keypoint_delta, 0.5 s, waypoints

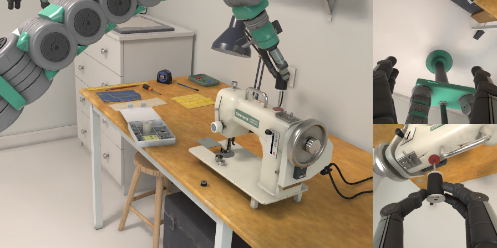R 265 310 1130, 52 85 10, -18 -1 98, 23, tips 0 -20 145, 12 19 146, -12 20 146. L -443 204 1327, 0 100 0, 82 0 -57, 126, tips 0 75 145, 12 -74 147, -12 -74 147. Camera 672, 2 38 92, 100 -5 0

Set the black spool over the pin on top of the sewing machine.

R500519500498500515503500486t500511495i500490497m500490497
